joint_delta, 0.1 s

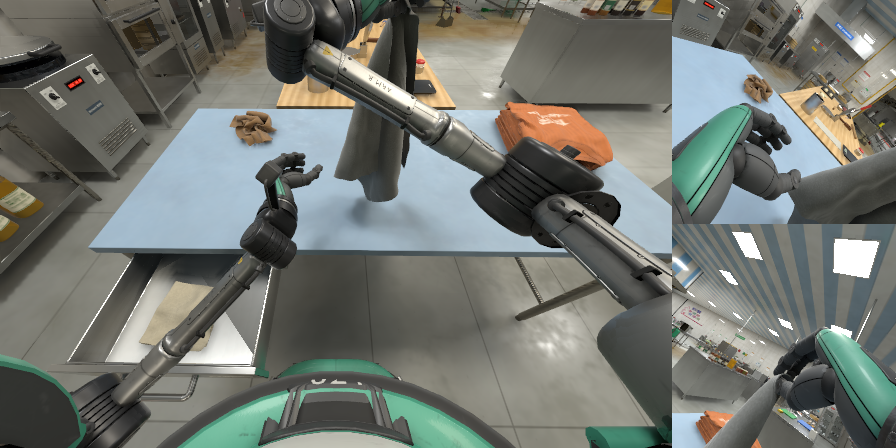R joints 79 9 -64 92 -41 -115 57, 579 -100 1267, 61 -66 -44, 31 -31 90, 0, tips 16 44 122, 21 58 125, 4 55 124, -13 53 122, -28 55 109. L joints 9 24 -37 129 -36 -58 135, 506 59 1029, 77 -61 -20, -62 -78 0, 34, tips 15 -22 124, 21 -71 125, 4 -72 125, -13 -72 122, -27 -74 109. Torso joints 286. Base. Head 0 48. Camera 113 0 1333, 61 0 -80, 0 -100 0

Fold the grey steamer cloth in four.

R501507496512509507479500t501509497i499493497m500498499r500500500l500500500 L500500500500500500500499t500500500i500500500m500500500r500500500l500500500 B500500500
